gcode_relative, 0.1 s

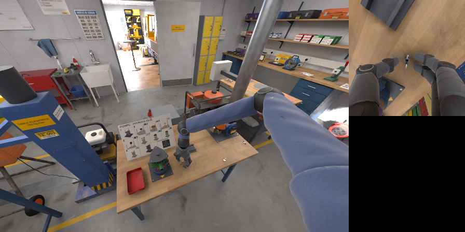R 620 -54 26, 0 0 -100, -61 -79 0, 36, tips 0 -30 176, 15 28 178, -15 29 178. Base. Camera 144 -3 883, 77 1 -64, 2 -100 0

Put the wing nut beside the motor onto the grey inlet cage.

G91 G1 X0.0 Y-0.1 Z-1.7 A0.0 B0.0 C0.0 S36.5
